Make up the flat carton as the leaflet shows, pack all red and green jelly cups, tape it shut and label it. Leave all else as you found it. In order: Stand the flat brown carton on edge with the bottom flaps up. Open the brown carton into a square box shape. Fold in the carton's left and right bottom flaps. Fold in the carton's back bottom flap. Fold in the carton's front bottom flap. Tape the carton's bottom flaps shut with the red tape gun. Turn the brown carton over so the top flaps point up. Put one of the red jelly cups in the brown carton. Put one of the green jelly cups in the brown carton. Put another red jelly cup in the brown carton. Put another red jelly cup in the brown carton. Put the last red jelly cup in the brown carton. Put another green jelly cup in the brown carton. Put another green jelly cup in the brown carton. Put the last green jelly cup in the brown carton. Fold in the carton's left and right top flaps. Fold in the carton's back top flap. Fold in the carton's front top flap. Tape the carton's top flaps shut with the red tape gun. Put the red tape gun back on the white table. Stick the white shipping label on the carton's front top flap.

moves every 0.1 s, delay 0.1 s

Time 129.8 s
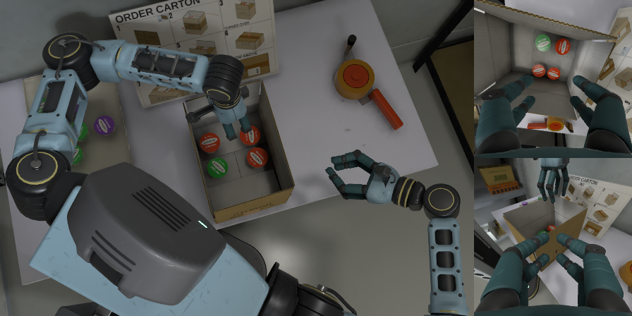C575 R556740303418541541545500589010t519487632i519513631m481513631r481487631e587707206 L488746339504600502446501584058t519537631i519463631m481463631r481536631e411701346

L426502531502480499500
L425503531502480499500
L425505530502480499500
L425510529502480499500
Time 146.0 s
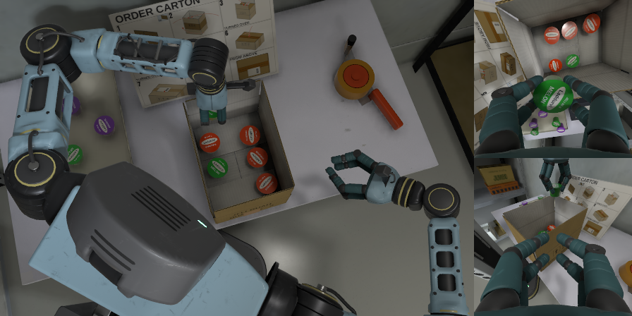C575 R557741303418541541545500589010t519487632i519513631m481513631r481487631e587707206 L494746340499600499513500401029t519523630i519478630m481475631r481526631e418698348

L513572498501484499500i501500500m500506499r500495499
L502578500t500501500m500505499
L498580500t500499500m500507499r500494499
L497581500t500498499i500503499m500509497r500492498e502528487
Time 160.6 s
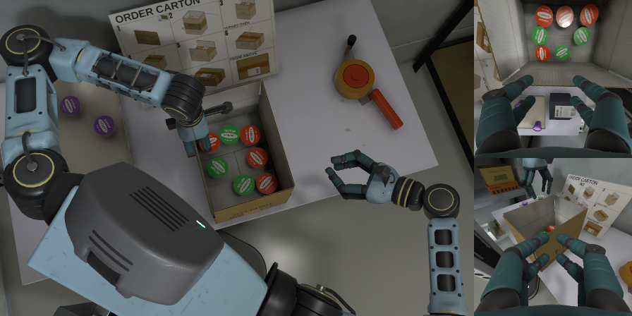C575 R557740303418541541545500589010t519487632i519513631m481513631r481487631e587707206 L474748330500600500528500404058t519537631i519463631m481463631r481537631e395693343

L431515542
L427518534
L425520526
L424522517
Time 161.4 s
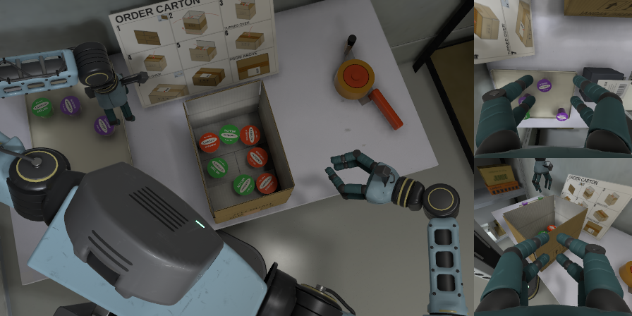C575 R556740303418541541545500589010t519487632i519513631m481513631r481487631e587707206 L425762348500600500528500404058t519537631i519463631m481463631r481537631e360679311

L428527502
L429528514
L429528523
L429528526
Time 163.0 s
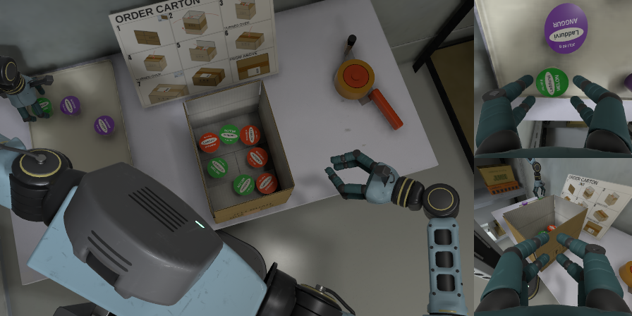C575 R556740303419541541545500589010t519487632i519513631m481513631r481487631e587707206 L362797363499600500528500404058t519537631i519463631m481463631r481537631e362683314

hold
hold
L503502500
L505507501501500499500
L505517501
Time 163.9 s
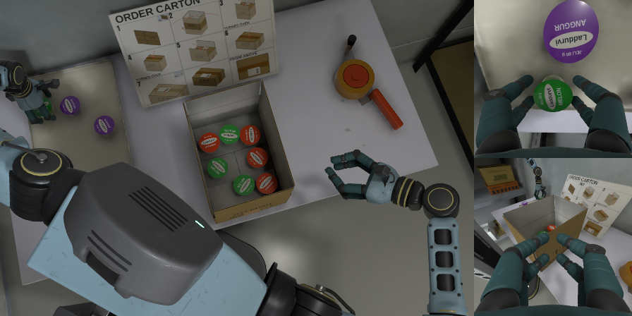C575 R556740303419541541545500589010t519487632i519513631m481513631r481487631e587707206 L364805364500600500528500404058t519537631i519463631m481463631r481537631e365688318

hold
hold
Lt500494500i500506500m500506500r500494500
L500498499t500488500i500512500m500512500r500488500
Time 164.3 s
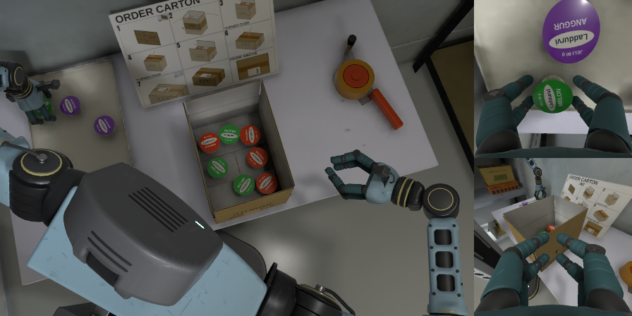C575 R556740303419541541545500589010t519487632i519513631m481513631r481487631e587707206 L363804364500600501528500404056t519536631i519464631m481464631r481536631e365688318

Lt500491500i500508500m500508500r500492500
L500498499t500496499i500506499m500507499r500493499
L500496499t500497500i500504500m500504500r500496500
L500491499t500497500i500505499m500504500r500496500
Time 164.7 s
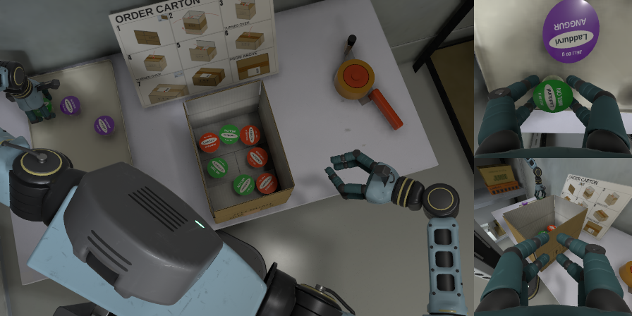C575 R556740303419541541545500589010t519487632i519513631m481513631r481487631e587707206 L363804364500600501528500404039t519527631i519473631m481472631r481528631e364688318

L501473499t500493499i500510498m500510499r500491499
L504455497t500492498i500512497m500513497r500487497
L517443490t500494498i500509497m500511497r500489497e481471465
L535442482t500496499i500506499e483474460
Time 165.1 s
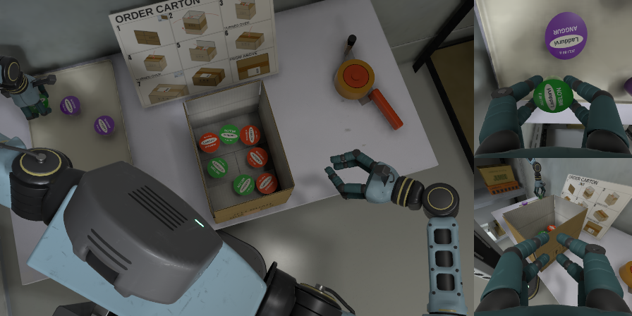C575 R556740303419541541545500589010t519487632i519513631m481513631r481487631e587707206 L365792363500600501528501404028t519522630i519478630m481474631r481527631e360680311

L552450474t500498500i500503499m500508498r500492498
L562459470t500499500i500502500m500507499r500493499
L567465467m500506499r500494499
L569467467t500499500i500501500m500505499
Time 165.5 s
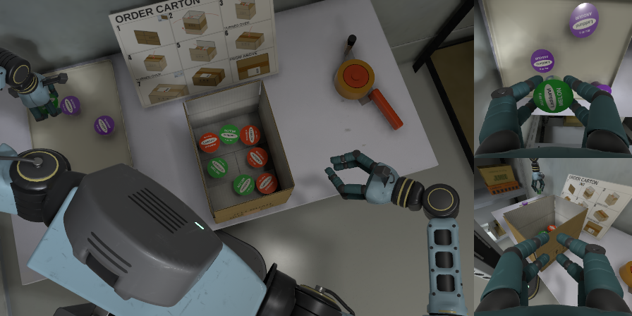C575 R556740303418541541545500589010t519487632i519513631m481513631r481487631e587707206 L384776354500600501528501404029t519523630i519478630m481474631r481527631e357674300

L570467469t499500500m500505499r500495499
L570466474i500501500m500504499
L570466490r500496499
L571466505t500499500m500506499r500494499
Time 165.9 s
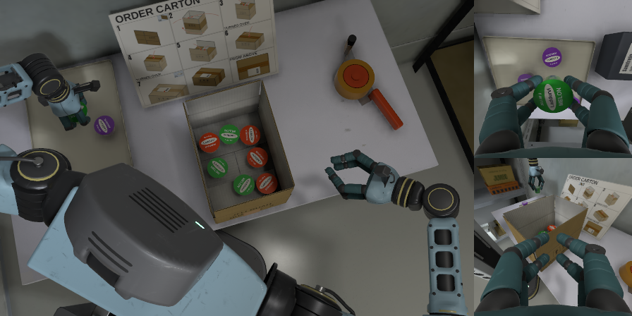C575 R556740303418541541545500589010t519487632i519513631m481513631r481487631e587707206 L408765346500600501528501404031t518524631i519477631m481473631r481527631e357673301

L573468512t501498499i500503499m500508498r500492498
L576470509i500504499
L577473500
L577474491t500498500i500505499m500509498r500491498e542524557
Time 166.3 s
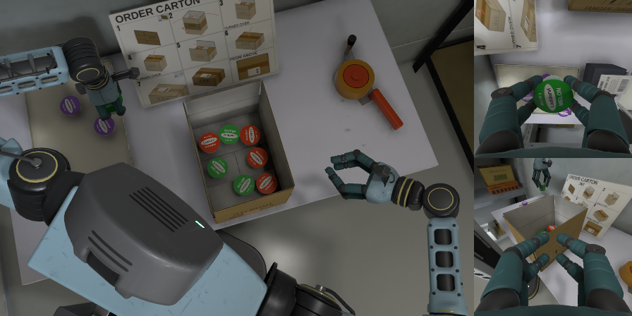C575 R556740303419541541545500589010t519487632i519513631m481513631r481487631e587707206 L437753349500600500528500404030t519523630i519477630m481474631r481527631e365683319

L576475482t500496499i500507498m500511497r500489497e549518555
L574475474i500508498m500512497r500488497e556514552
L571476466i500506498m500511497r500489497
L567477459t500498500i500505499m500509498r500490498
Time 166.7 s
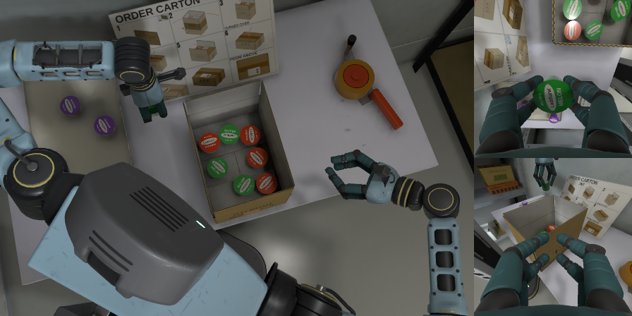C575 R557740303419541541545500589010t519487632i519513631m481513631r481487631e587707206 L459746342500600501528501404028t519522630i519478630m481474631r481526631e383689338

L562478452i500504499r500491498
L557479445499501499500i500503499m500508498r500492498
L551482438
L546487434t499499500i500502500m500507499r500493499e577503513
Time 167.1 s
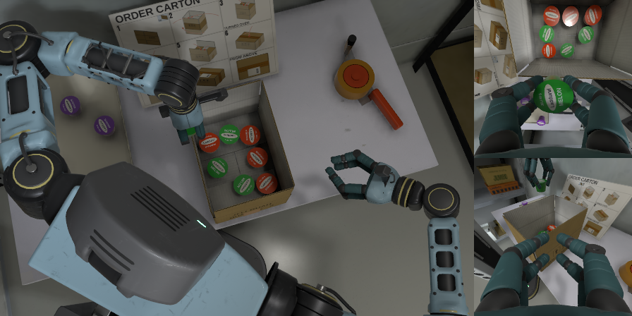C575 R557740303419541541545500589010t519487632i519513631m481513631r481487631e587707206 L480739324500600501528501404028t519523630i519478630m481474631r481527631e408692348

L539500433m500506499
L532515439t499500500i500501500r500494499
L522540457m500505499
L512562477r500495499
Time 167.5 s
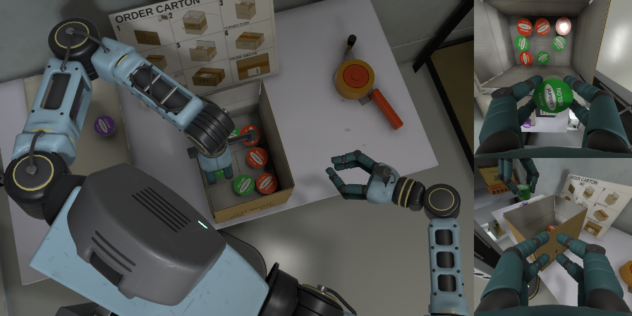C575 R557740303418541541545500589010t519487632i519513631m481513631r481487631e587707206 L493742304499600501528501404030t518523631i519477631m481474631r481527631e431695348

L504577492r500494499
L499582498i500502499m500507498r500493498e495533489
L498583500t500498499i500503499r500492498e495531488
L498583500m500508498e496530487
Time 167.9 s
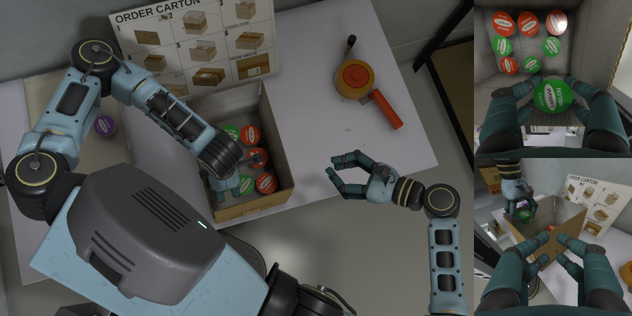C575 R557740303419541541545500589010t519487632i519513631m481513631r481487631e587707206 L494769302499600500528500404030t518523630i519477630m481474631r481527631e432707345

L498583500i500504499r500491498e498532484
L497579500t500497499i500506498m500511497r500489497e499531483
L496565500t500495499i500508498m500513497r500487497e500525485
L496547501i500509497m500514496r500486496
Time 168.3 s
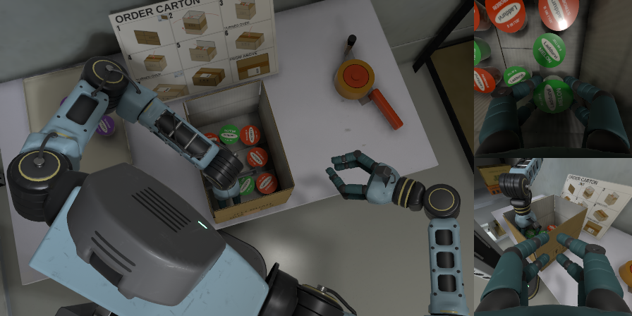C575 R557740303419541541545500589010t519487632i519513631m481513631r481487631e587707206 L495795301499600500528500404028t518523630i519478630m481474630r481526631e432717339

L497528501
L497515501i500507498m500512497r500487497
L498507500t500497499i500505499m500511497r500488497
Lt500500501i500501500m500506498r500493498
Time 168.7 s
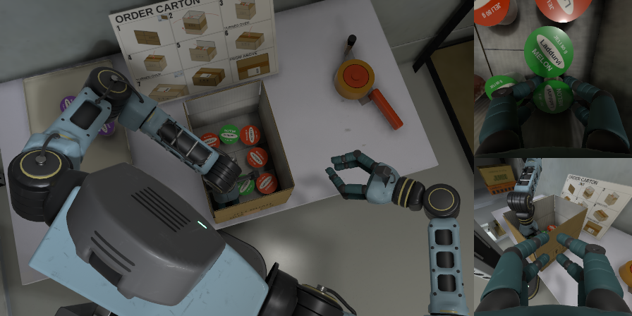C575 R557740303418541541545500589010t519487632i519513631m481513631r481487631e587707206 L494803302500600500528500404027t518522630i519479630m481474630r481526630e432720337

Lm500506499
L498500500i500501500m500507499
Lt500499500m500507499
R499499502500500499500 Li500501500m500505499r500495499
R501497514499499494500 L499499500t500500499i500501500m500502500r500498500
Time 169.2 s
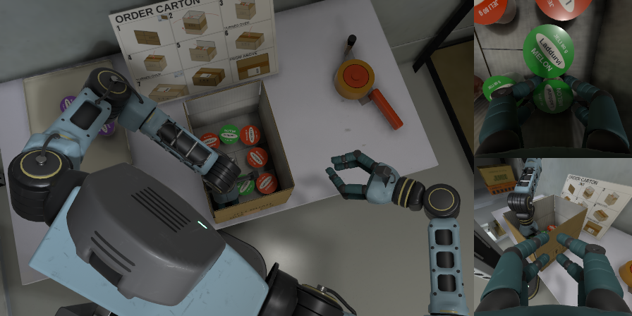C575 R557740303418541541545500589010t519487632i519513631m481513631r481487631e587707206 L494803302500600500528500404029t518523631i519478630m481474631r481526630e432720337

R504494528497499489500 L499498500t500501500i500499500m500499500r500501500
R506492538496498485500 L499496500t500504500i500497500m500497500r500503500
R506492542496498484500 L499493500t500506501i500495500m500495500r500505500
R506492542496498484500 L499482500t500514500i500486500m500487500r500513500
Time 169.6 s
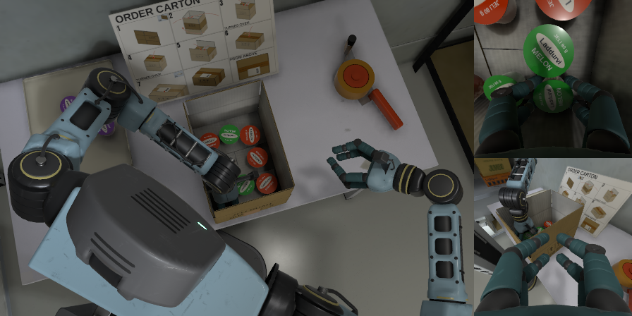C575 R559739312423552538543498590010t519487632i519513631m481513631r481487631e588711218 L494803302500600500528500404033t518525631i519476630m481472631r481529631e432720338

R504493542496499483500 L500469501t500511500m500489500r500511500
R502495541496499483500 L502453505i500491500m500492500r500507500e499479513
R500497540496498483500 L504442511t500502500m500498500r500500501
R497501540496498483500 L505435514m500501500r500498500
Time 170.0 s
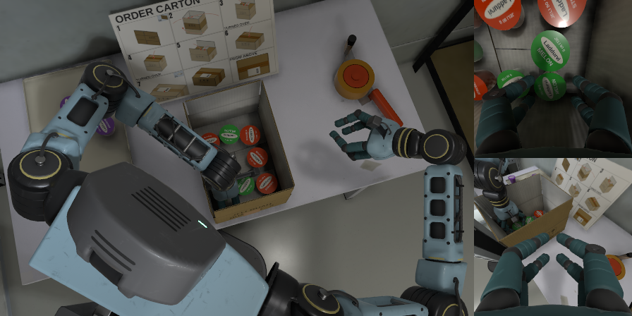C575 R561738328435569532539494592010t519487632i519513631m481513631r481487631e588713235 L495789303501600500528500404057t518537631i519464630m481461631r481539631e431714341

R493504539496498483500 L506433516
R489507538495498483500 L505432516r500499500e501469513
R486510536495497483500 L506432515500501501500e501468513
R483513535495497483500 L504438512501505500500e502468511
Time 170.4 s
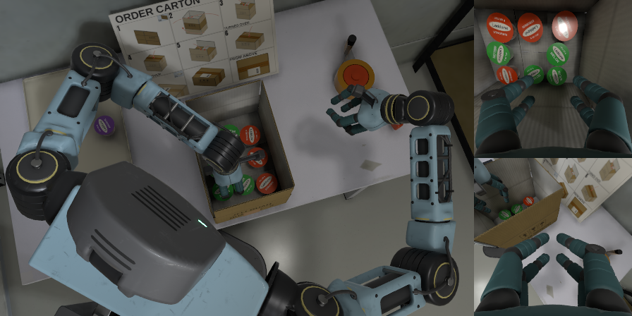C575 R559740340447581526535493593010t519487632i519513631m481513631r481487631e585711253 L497768308501600500528500404057t518537631i519464630m481462631r481537631e430703346

R480516534495497483500 L503446508501511499500
R478518534495497483500 L500461501501522497500i500499501
R476519533495497484500 L497475494502532496500
R475520533495497484500 L495487488502541495500
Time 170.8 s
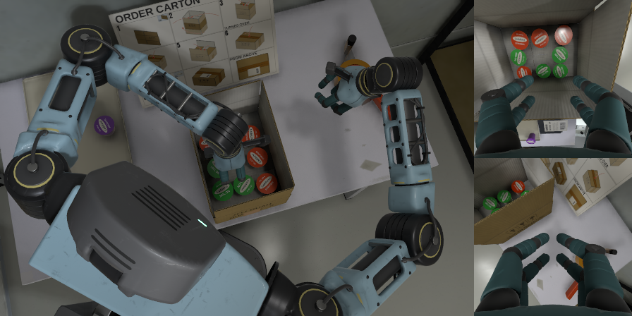C575 R553745352463591518530493595010t519487632i519513631m481513631r481487631e577708268 L498751311503600501512501401058t518537631i519463631m481462631r481537631e430696348

R476520531496497484500 L494493486502543494500
R483514521497498488500 L495496489502532496500
hold
hold
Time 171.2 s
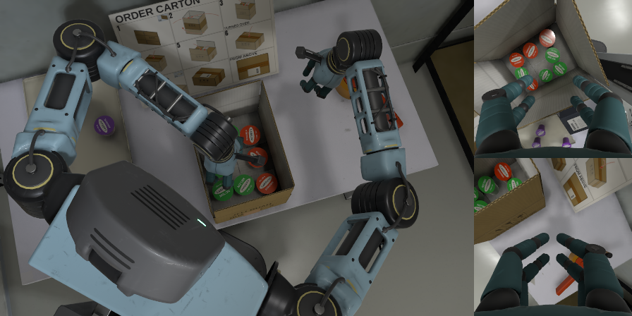C575 R546751362479597512526494596010t519487632i519513631m481513631r481487631e568705279 L496749307510600501467504406058t518537631i519463631m481462631r481537631e428694349

hold
hold
R499500499
hold
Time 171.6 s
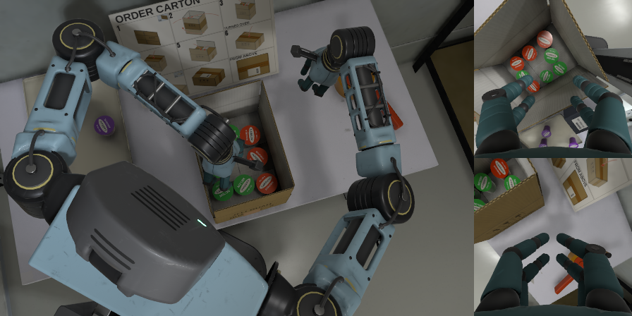C575 R547752362479597513526493596010t519487632i519513631m481513631r481487631e568705279 L496749307509600501466504406058t518537631i519463631m481462631r481537631e428694349

hold
L499500499
L499500499
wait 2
B500499503
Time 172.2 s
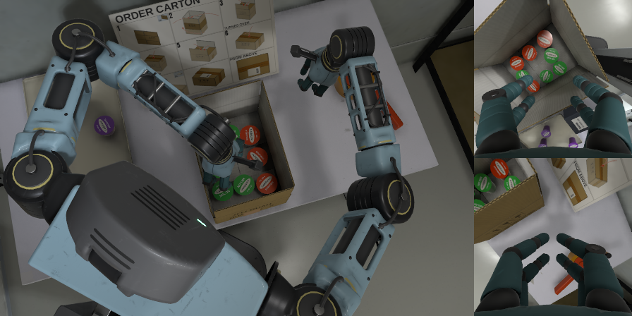C575 R546752362479597513526493596010t519487632i519513631m481513631r481487631e567705279 L496749307509600501466504406058t518537631i519463631m481462631r481537631e428694349

B499494510
B499488522
B499481534
L501499498500500500500 B498476545
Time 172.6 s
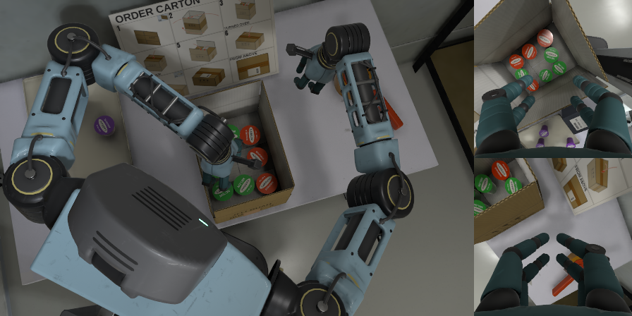C575 R543752364478597511520493598010t519487632i519513631m481513631r481487631e569705283 L496749306509600501472504404058t518537631i519463631m481462631r481537631e426694344

B498470555
B498466564
B498462571
R501500499 L501500499 B498459576
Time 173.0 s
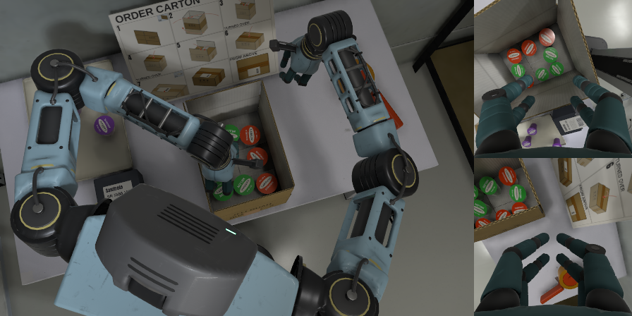C575 R532752369476597507503493600010t519487632i519513631m481513631r481487631e572705293 L495749304509600503489504401058t518537631i519463631m481462631r481537631e419694329

B498456579
B498455581
B498456582
B499457580
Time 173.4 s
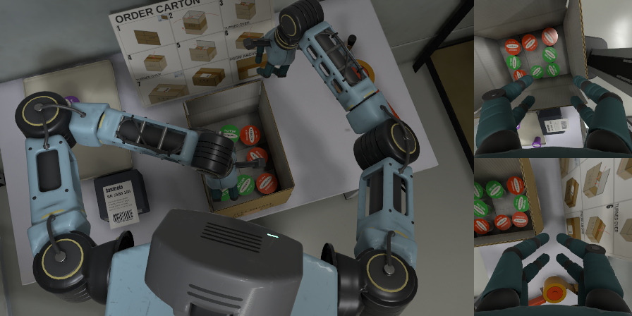C575 R517752372475597502479493598010t519487632i519513631m481513631r481487631e573705308 L497749300508600505512504401058t518537631i519463631m481462631r481537631e417694307

B499459577
B498461571
B498465564
B498470556
